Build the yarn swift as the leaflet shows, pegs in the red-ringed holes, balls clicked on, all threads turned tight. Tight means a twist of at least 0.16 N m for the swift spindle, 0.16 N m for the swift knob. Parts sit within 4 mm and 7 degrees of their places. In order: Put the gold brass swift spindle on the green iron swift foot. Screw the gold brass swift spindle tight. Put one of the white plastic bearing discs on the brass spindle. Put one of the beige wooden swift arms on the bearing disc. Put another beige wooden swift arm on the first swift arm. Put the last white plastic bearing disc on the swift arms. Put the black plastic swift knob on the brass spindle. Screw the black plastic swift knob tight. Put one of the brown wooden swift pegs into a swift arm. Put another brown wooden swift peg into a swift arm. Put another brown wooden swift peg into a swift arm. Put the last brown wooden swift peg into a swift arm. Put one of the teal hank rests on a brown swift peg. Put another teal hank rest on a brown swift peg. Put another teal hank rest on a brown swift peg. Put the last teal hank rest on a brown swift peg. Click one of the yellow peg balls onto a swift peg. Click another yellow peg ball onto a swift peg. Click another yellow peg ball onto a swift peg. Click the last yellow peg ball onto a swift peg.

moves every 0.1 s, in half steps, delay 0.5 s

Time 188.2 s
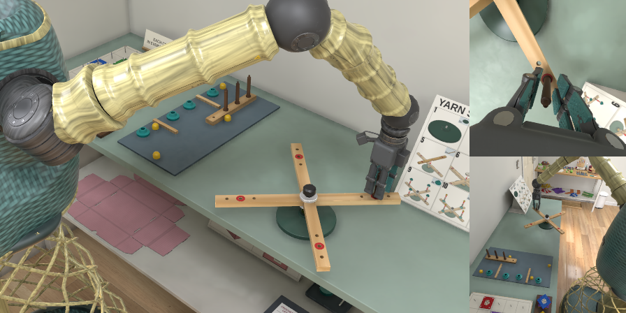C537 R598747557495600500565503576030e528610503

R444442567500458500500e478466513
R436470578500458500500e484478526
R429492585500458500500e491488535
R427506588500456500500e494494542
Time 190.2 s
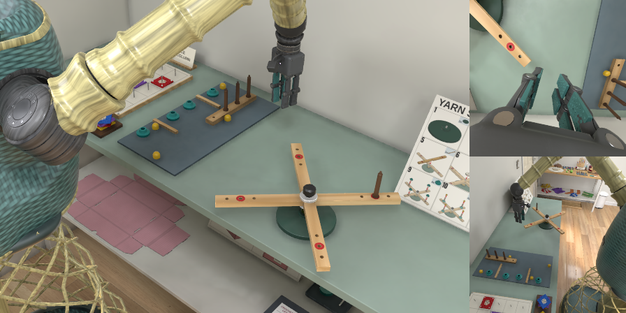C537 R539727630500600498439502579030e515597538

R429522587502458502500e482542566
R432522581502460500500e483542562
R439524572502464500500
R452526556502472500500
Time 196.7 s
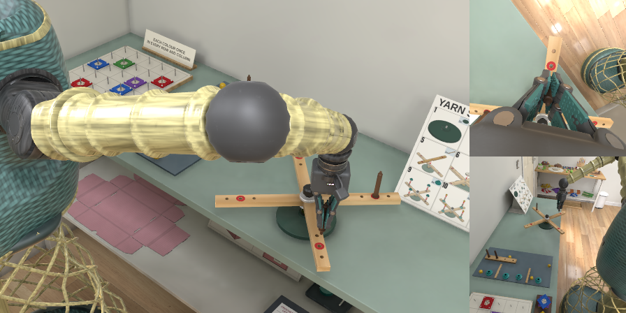C537 R557738516500600500400500509004e506616428

R493512477e489516476
R496518485e498516486
R499516494500500500500e503508496
R500510500
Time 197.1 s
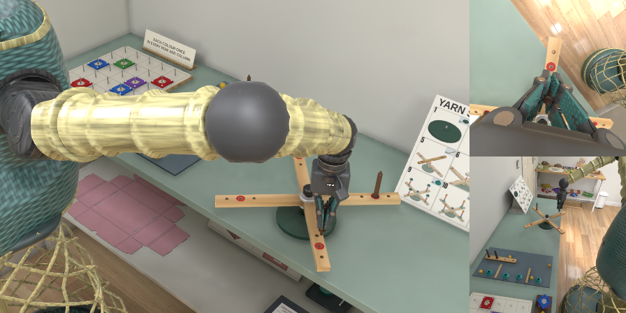C537 R557739514500600499400500509004e506616427

R498508500
R498510500
R500512500504500501500
R500514498508500501500
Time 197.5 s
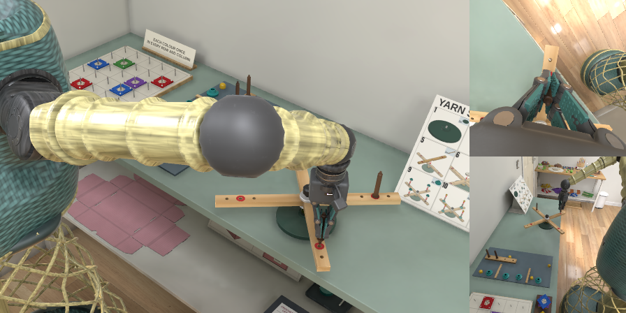C537 R556742511500600500400500509004e505618424

R499514496510500499500
R499514496510500499500
R498514500e495526479
R500516502502500500500e501522490
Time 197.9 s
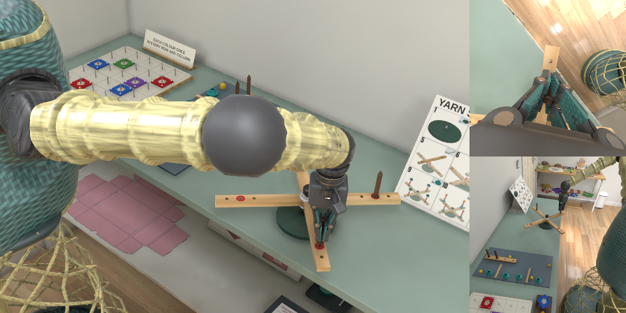C537 R556744511500600500400500509004e505619425

R500518502502500500500e504514499
R500518502
R497518504
R497518504
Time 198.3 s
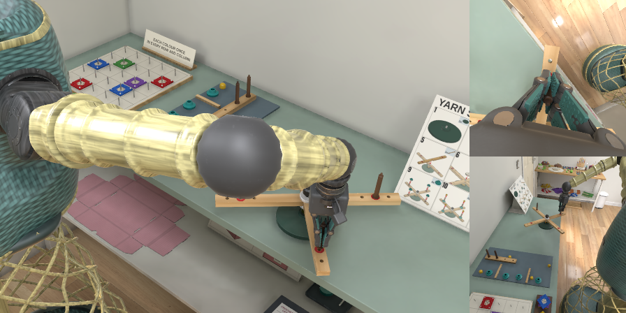C537 R556747510500600507400499509004e504625419

hold
R499514504
hold
hold
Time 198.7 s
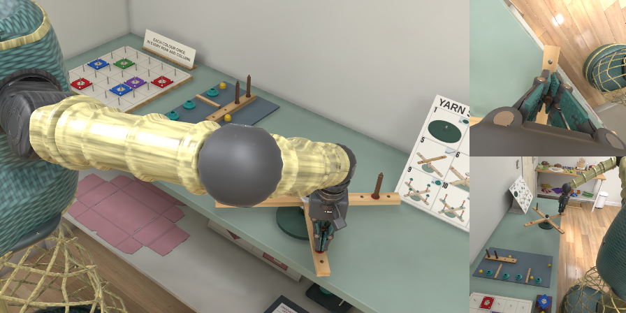C537 R556750510500600508400499509004e504627419

R498508502
R498502502
R498496502496500499500
R497490504494500499500e504486513
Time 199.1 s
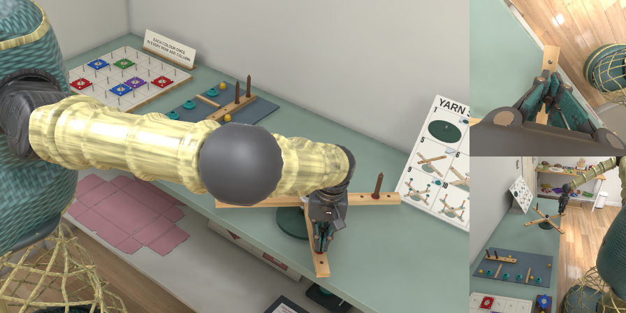C537 R556750510500600508400499509004e505627419

hold
R498496502498500500500
hold
hold
R500500502500500500524
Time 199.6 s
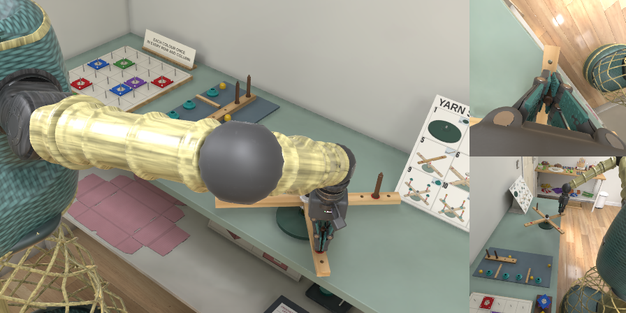C537 R556749510500600506400500509004e505625421

hold
hold
R500498500
hold
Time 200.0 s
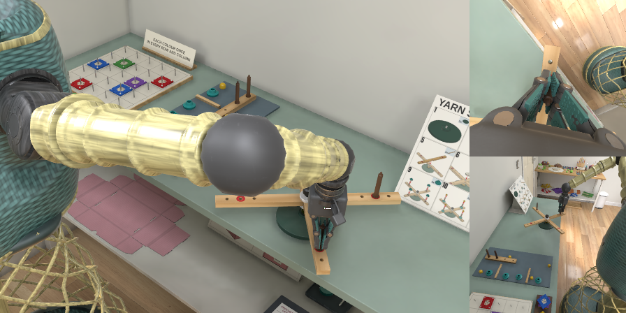C537 R556749510500600505400500509004e505624421

hold
hold
R498480500
R498456502e485482492
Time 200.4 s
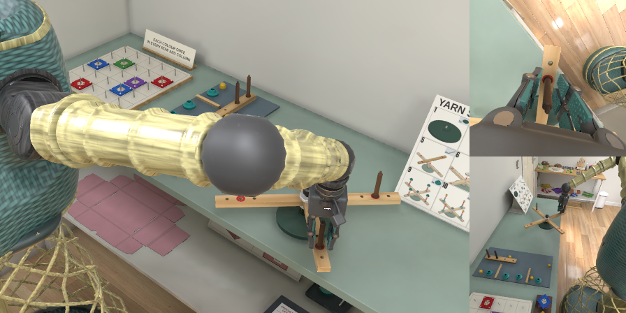C537 R556749510500600505400500509030e505624421

R497426504e475472488
R497408508e471462492
R493400521e475454505
R488402539498498502500e486452516
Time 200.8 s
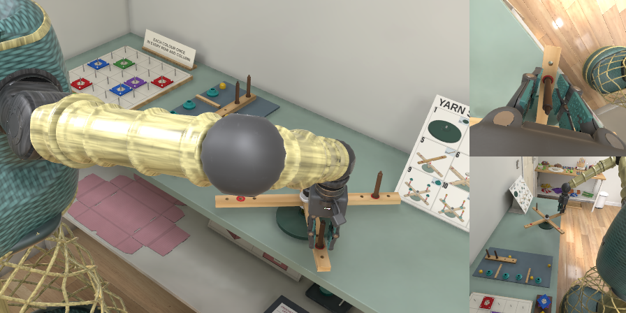C537 R556749510500600505400500509030e504623421

R483420564e505454537
R476444585e520454559
R471470603498498500500e533454580
R470490611e541458595
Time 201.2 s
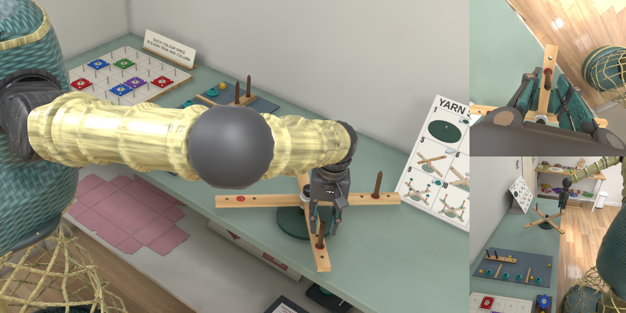C537 R556732511501600505400500509030e498615419

R467504615e543462605
R467512615502498502500e541468611
R470516613e538474615
R470518613502498500500e534478616
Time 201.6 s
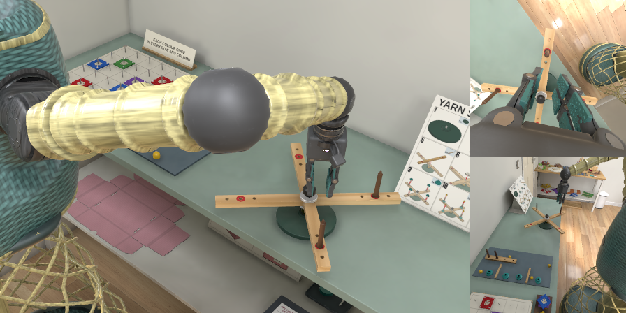C537 R552716526500600504400500508030e502605431

R467518615e530484617
R467518615e526490617
R470518613500498500500e522494616
R470518613e518498616
